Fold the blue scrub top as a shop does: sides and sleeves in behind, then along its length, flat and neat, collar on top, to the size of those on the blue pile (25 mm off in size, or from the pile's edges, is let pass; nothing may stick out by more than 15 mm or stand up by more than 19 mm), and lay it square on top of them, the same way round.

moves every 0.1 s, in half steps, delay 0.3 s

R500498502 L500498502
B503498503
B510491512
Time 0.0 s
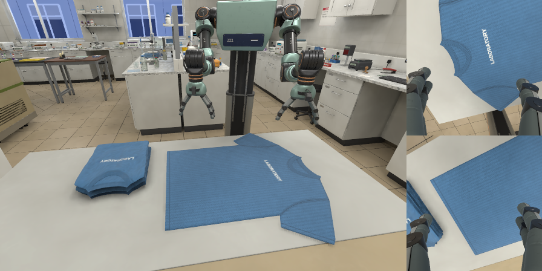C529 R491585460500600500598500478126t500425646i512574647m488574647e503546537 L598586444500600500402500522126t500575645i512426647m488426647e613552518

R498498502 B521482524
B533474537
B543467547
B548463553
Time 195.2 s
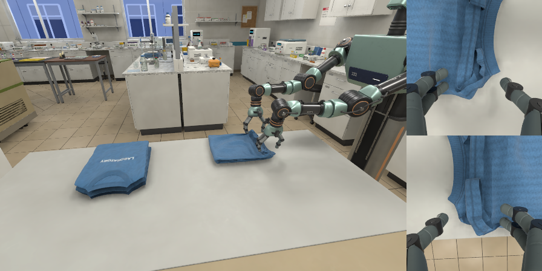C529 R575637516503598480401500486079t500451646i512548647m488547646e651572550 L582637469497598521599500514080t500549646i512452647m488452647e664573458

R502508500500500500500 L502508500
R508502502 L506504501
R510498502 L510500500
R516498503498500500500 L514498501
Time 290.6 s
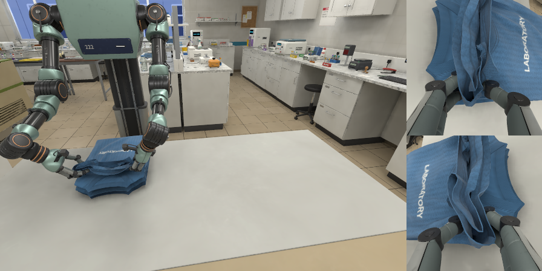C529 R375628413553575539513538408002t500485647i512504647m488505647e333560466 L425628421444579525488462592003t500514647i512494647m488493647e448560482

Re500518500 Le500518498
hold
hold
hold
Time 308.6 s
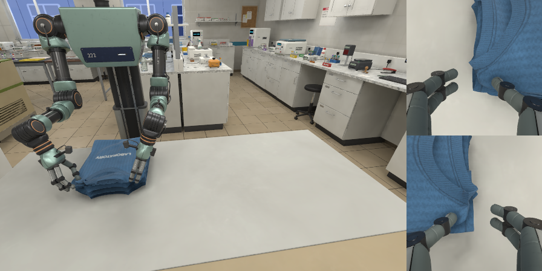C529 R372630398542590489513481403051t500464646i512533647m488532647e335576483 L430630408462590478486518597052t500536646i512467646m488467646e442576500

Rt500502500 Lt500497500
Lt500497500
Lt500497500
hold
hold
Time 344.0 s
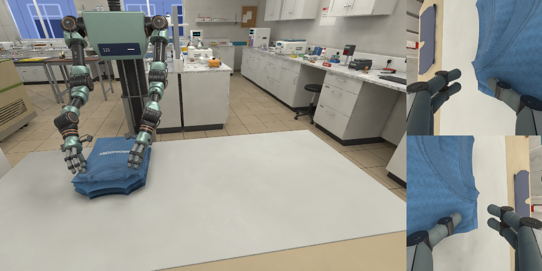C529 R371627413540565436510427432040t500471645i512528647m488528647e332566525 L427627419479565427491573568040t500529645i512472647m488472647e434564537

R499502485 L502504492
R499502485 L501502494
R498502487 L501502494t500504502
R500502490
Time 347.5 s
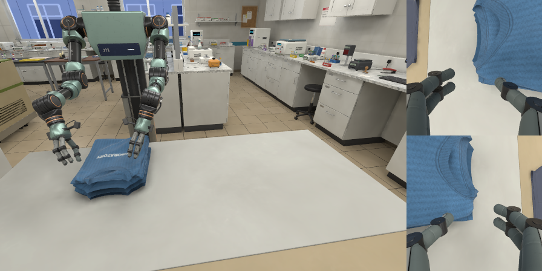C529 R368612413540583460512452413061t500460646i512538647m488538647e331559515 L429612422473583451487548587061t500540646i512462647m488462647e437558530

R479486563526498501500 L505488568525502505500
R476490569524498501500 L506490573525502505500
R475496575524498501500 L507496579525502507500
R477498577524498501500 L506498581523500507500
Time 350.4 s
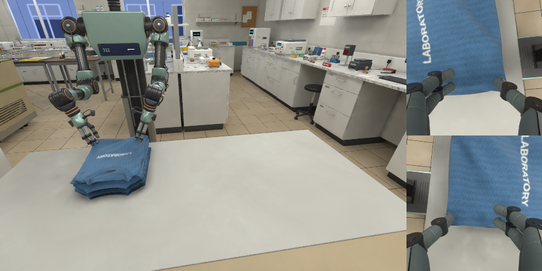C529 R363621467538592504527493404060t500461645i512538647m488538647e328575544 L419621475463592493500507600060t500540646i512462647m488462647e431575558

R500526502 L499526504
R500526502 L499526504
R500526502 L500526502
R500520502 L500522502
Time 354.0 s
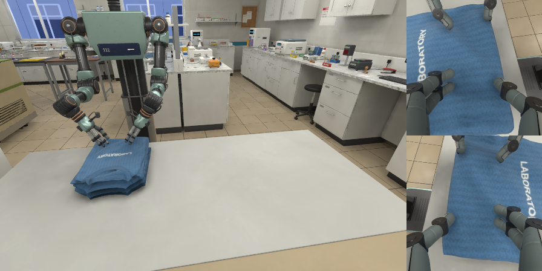C529 R373625471554584508528491404060t500461646i512538647m488538647e328576545 L405625475443581492500510600061t500539646i512462647m488461647e430575559

R500520502 L500518502m500501500
L499514504
R500514502500500500500 L500512502
Lm500501500
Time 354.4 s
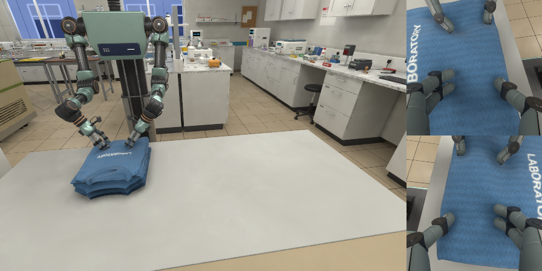C529 R373631471554584508528491404060t500461646i512538647m488538647e328576544 L404630475440580492500510599060t500539646i512462647m488462647e431575558

Rt500499500
hold
hold
Rm500499501
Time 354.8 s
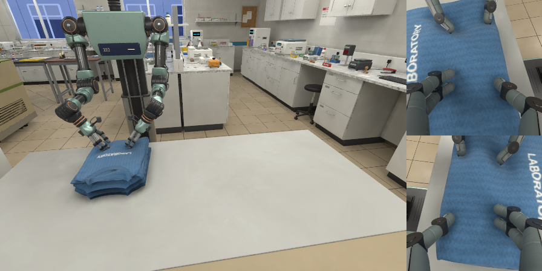C529 R373631471555583508528490404060t500461645i512538647m488538646e328575544 L404631475440579491500512599060t500539645i512462647m488462647e431575558

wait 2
R499512504t500500501
R499506504500500502500 L500504502502500498500
R498498502499500504500t500501501 L502496502503500495500
R498486500499500506500 L502484500502500492500
R496474497498502508500 L506472499502498490500
R495464495498502510500 L511462496502498488500
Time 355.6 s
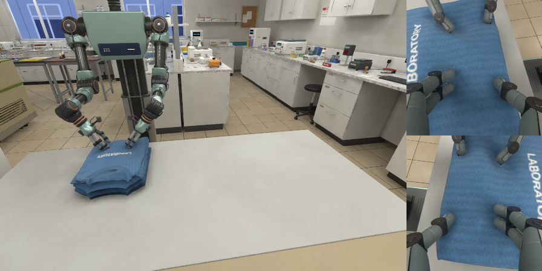C529 R373631471554584507528490404060t500461645i512538647m488538647e328575544 L404631475440580491500511599060t500539645i512462647m488462646e431575558

R492458490498500510500 L516456493501500486500
R489460484498500510500 L520458490501500486500
R486462479498500510500 L527462485503498486500
R483466474498500510500 L533466480503498486500
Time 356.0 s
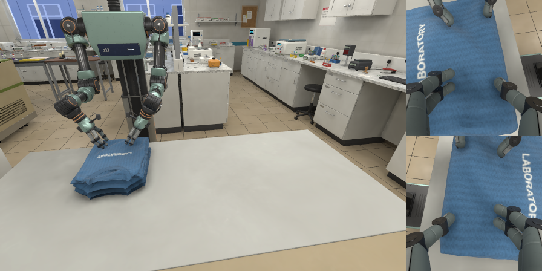C529 R372626469549587506527491404059t500461646i512538647m488537647e330575544 L406625474446584492500509600060t500539646i512462647m488462647e429575558

R482468470498502510500 L537470479501500486500
R478470467498502510500 L541472478500500488500
R478474469498500508500 L543474478502498488500
R481480474499500506500 L536478481502498490500
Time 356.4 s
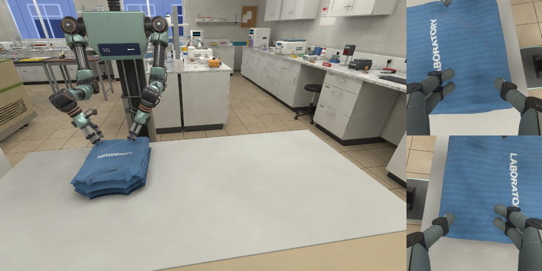C529 R369619464543590505528492404059t500461646i512538647m488537647e331574540 L412618470455589493500508600060t500539646i512462647m488462647e429573554

R487488481499500504500 L525486487
R491492492 L513494494501500496500
R496496499500500502500
hold
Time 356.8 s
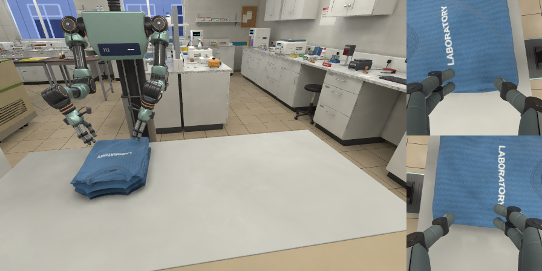C529 R365614458539592504528493404059t500461646i512538647m488537647e329571534 L420614466462592493500507600060t500539646i512462647m488462647e433571548

L497498504
hold
hold
hold
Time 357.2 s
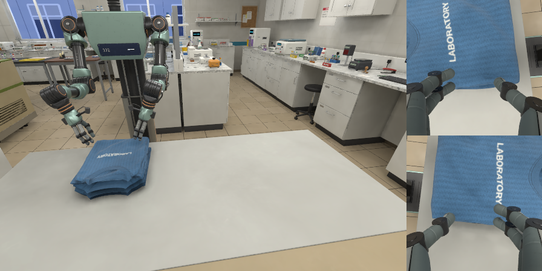C529 R364614457538593504528493404059t500461646i512538647m488537647e329571533 L421613465463593494500507600060t500539646i512462647m488462647e434570547

L499498504
hold
hold
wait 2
R500498502 B507500500
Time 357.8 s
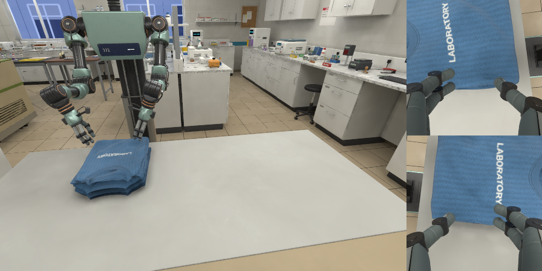C529 R364614457538593504528493404059t500461646i512538647m488537647e329571533 L421613465463593494500507600060t500539646i512462647m488462647e433570547

B519500500
B533500500
B544500500
B553500500
B557500500
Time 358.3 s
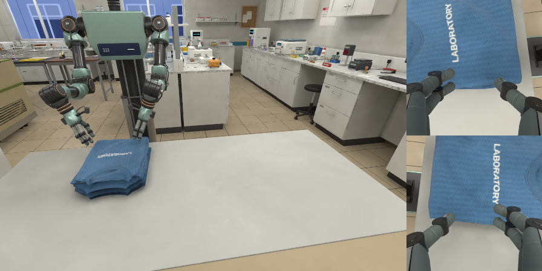C529 R364613454538593504528492404059t500461646i512538647m488537647e330571530 L422613462463593493500507600060t500539646i512462647m488462647e434570544

L500500500 B556500501
B552500501
B544500500
B532500500
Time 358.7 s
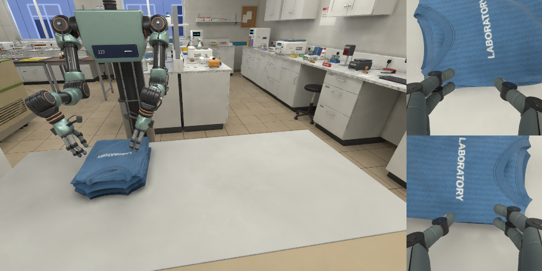C529 R368614430538593504528493404059t500461646i512538647m488537647e333571509 L425614439463593494500506600060t500539646i512462647m488462647e437570524

B519500500
hold
hold
hold
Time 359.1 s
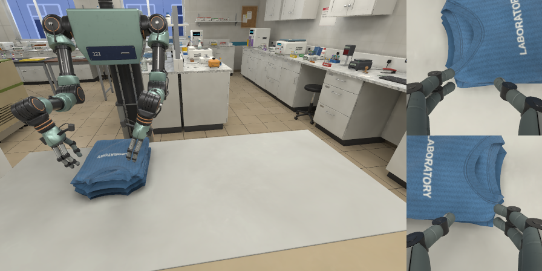C529 R370614414538593505528493404059t500461646i512538647m488537647e335571492 L428614422463593494500506600060t500539646i512462647m488462647e439571507

hold
hold
hold
hold
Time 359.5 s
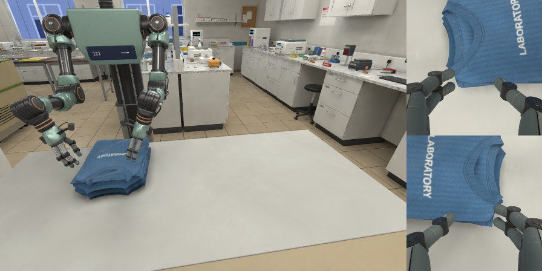C529 R370613415538593504528493404059t500461646i512538647m488537647e336571490 L427613423463593493500507600060t500539646i512462647m488462647e439571505

hold
hold
hold
R500498502498498500500t500503500i500497500m500497500 L500498502498502500500t500497500i500503500m500503500
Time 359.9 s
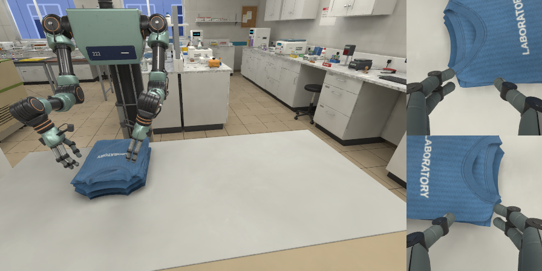C529 R370614413538593504528493404059t500461646i512538647m488537647e335571489 L428614422463593494500507600060t500539646i512462647m488462647e440570504

R500498498496496499500t500503499i500498499m500498499 L500498498496504499500t500495500i500505500m500505500
R498498498495494497500t500509498i500494499m500493499 L500498498494506501500t500498500i500502500m500502500
R496498497493494496500t500502500i500498500m500498500 L500498498492506500500t500492499i500507499m500506499
R496498497491492496500t500508499i500494500m500494499 L502498498489510502500t500497500i500502500m500502500
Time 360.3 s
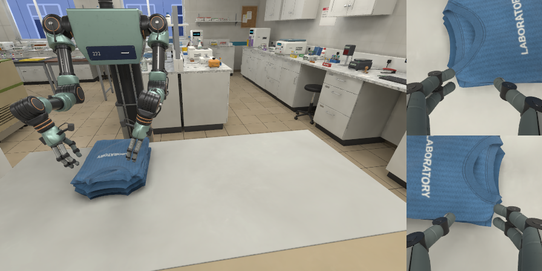C529 R370614414538593504529492405057t500463646i512537647m488536647e335571490 L428613422463593493500508600058t500538646i512463647m488464647e440571505

R499498496489488496500t500498500i500499500m500501500 L502496498487512502500t500492498i500506499m500506499
R497498495485484495500t500498500m500501500 L503498496485514501500t500502500i500499500m500499500
R497500493483484494500 L503500495484516501500
R495500493483484493500 L503502495481518502500
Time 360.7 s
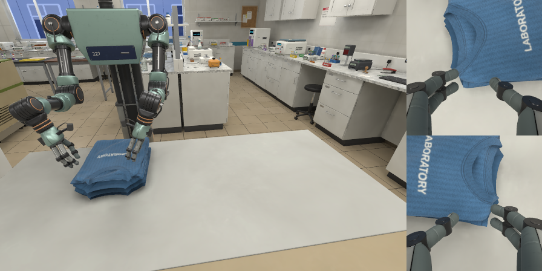C529 R370614413539592501532487406048t500468645i512533646m488532647e334571490 L428613421462592490505512599047t500532645i512468646m488468646e440571505

R497500493483482493500 L503502496481518502500
R495500493481482492500 L503502496479518502500
R497502493481482494500 L501500496479518502500
R497504495481482494500 L502502498481518502500
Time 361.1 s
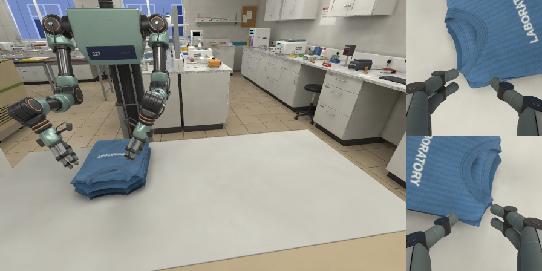C529 R369614411544590495543475413049t500466645i512532646m488533646e332572492 L428614420459590484517525595049t500534645i512468646m488468646e441572507

R496504497483482493500 L503504496482518500500
R497504495481482492500 L503506496479518502500
R497504495481482492500 L501506496479518502500
R496506497481482492500 L502506498481518502500
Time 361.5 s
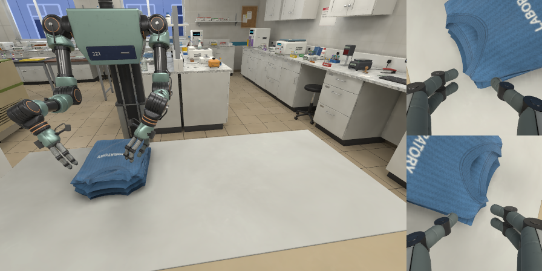C529 R369615409549587490552462424050t500466645i512532646m488533646e329573493 L429614419456587477529538588050t500534645i512468646m488467646e443573510

R496508497483482494500 L502506498482518500500
R498508498483482494500 L502508500481518502500
R498508498483482493500 L500508500481518502500
R496508499481482492500 L502510500481518502500
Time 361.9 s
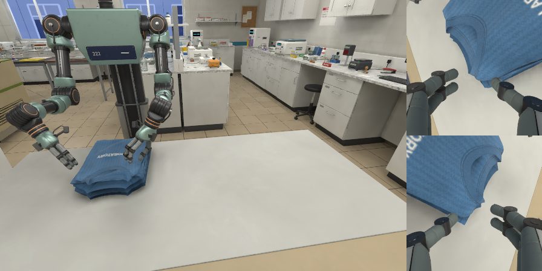C529 R368616408555582486559450437050t500466645i512532646m488533646e326574495 L429616417451582472539550577050t500534645i512468646m488467646e446574513

R496508497481482492500 L502510498479518502500
R498510500481482492500 L502510500479518502500
R498512500483482494500 L502512500482518500500
R498512500483482494500 L502512500482518500500
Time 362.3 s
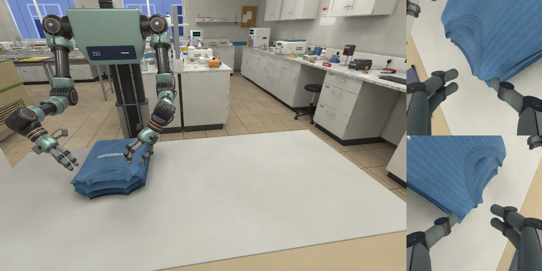C529 R368618407561578483564440452050t500466645i512532646m488533646e323574496 L429618417446578467547560565050t500534645i512468646m488467646e448575514

R500510500483484493500 L500510500481516502500
R500510500485486493500 L500510502483514503500
R498510502487486495500 L502510502485512501500
R498508502489488496500 L502508502488512500500
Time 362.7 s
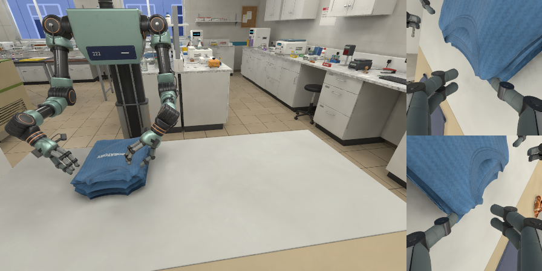C529 R368620406567572482566432468050t500466645i512532646m488533646e320574496 L430620416441573464554568549050t500534645i512468646m488467646e451575516

R500506502491492496500 L502506502490510500500
R500504502493494496500 L500504500494508501500
L500502502496504501500
R500500502498498500500
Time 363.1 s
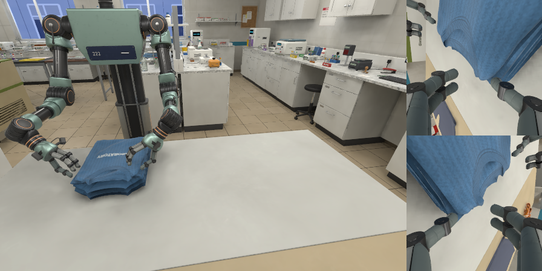C529 R368623406571568482565427480050t500466645i512532646m488533646e319574496 L430623416437569463558573537050t500534645i512468646m488467646e452575516

hold
hold
hold
hold
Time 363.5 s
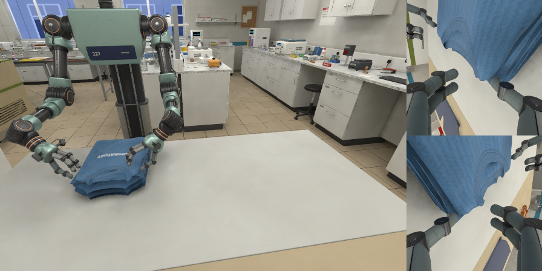C529 R368623406572567482565426484050t500466645i512532646m488533646e318574496 L430623416436567463558574534050t500534645i512468646m488467646e453575516

R502500502 L498500502
R502502502 L498502502
R504506503 L496506501
R504508503 L496506501
R504508503 L496508501
R504508503 L496508501
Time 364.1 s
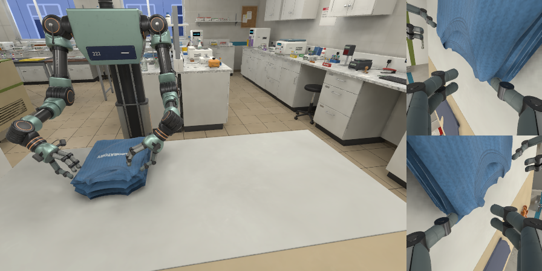C529 R368624406572567482565426484050t500466645i512532646m488533646e318574496 L429624416436567463558574534050t500534645i512468646m488467646e453575516

R504508503 L496506501
R504506503 L496504501
hold
R502498502 L496500501
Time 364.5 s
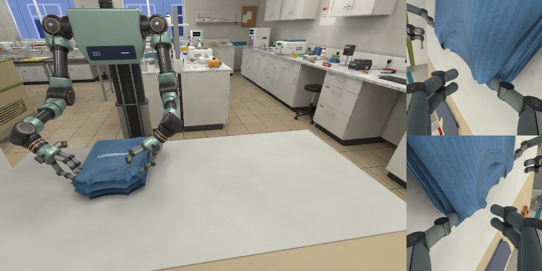C529 R369626406572567482565426484050t500466645i512532646m488533646e319574495 L428626416436567463558574534050t500534645i512468646m488467646e452575516

R504498503 L496498501
R505498503 L494498501
R507498504 L491498502
R507498504 L489498502
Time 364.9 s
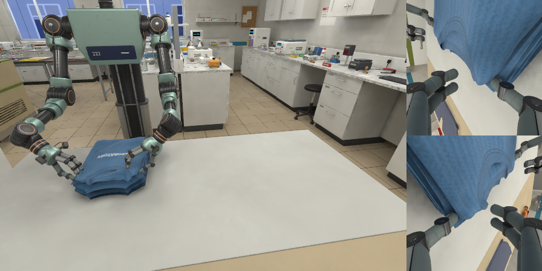C529 R370627407572567482565426484050t500466645i512532646m488533646e320574495 L428627416436567463558574534050t500534645i512468646m488467646e451575515

R507498504 L491498502
R507498504 L492498500
R508496502 L492498500
R508498502 L492498500
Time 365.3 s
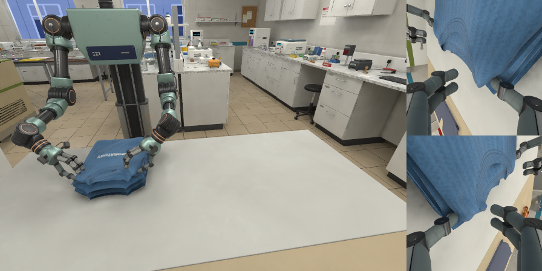C529 R371627407572567482565426484050t500466645i512532646m488533646e321574496 L426627416436567463558574534050t500534645i512468646m488467646e450575515

R507498504 L494496501
R507498504 L494498501
R505498503 L494498501
R504498503
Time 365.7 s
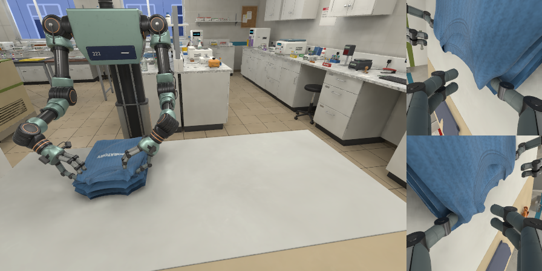C529 R373627407572567482565426484050t500466645i512532646m488533646e322574496 L424627416436567463558574534050t500534645i512468646m488467646e449575515

hold
L498498502
hold
Rt500500501
hold
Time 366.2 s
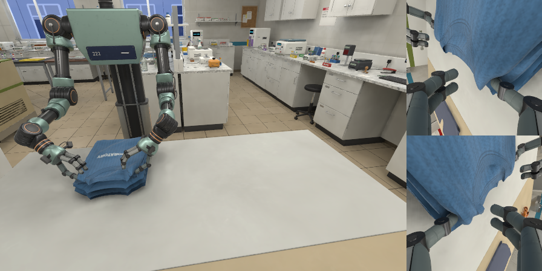C529 R374627407572567482565426484050t500466645i512532646m488533646e322574496 L424627415436567463558574534050t500534645i512468646m488467646e448575515

hold
Rt500502500i500499500m500499500 L502500502t500498500i500501500m500501500
R497500504t500506499i500496500m500495500 L503500505t500494499i500504500m500504500
R495502503t500505499 L503502505t500495500
R495502503i500498500m500498500 L503502505m500502500
R495502503t500508498i500494499m500494499 Lt500492499i500507499m500507499
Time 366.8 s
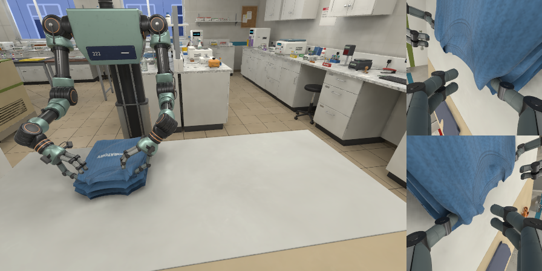C529 R374627407572567482565426484049t500466646i512532646m488533646e322574496 L423627415436567463558574534050t500534645i512468646m488467646e448575515

R495502503t500504500i500496500m500495500 L503502505t500496500i500504500m500504500
R495502503t500503501i500496501 Lt500496500i500504500m500504500
R497502504t500502502i500497501m500496501 L503502505t500497501i500503501m500503501
R497502504t500503500i500496500m500496500 L504502503t500497501i500504501m500504501
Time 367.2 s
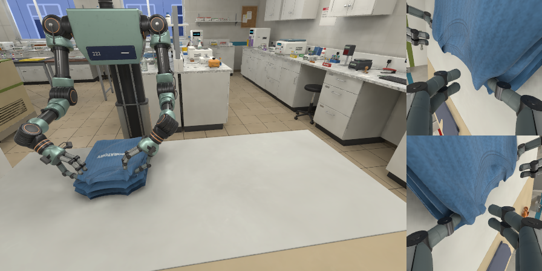C529 R373627407572567482565426484039t500472645i512529646m488529646e322574496 L424627416436567463558574534039t500528645i512472646m488471646e449575515

R497502504t500505500i500495500m500495500 L503502505t500496500i500504500m500504500
R495502503t500504500i500495500m500495500 L504502503t500496500i500505500m500505500
Rt500505500i500495500m500495500 L503502505t500497499i500503499m500502499
R497502504t500504500i500495500m500495500 L503502505t500492497i500506498m500506498
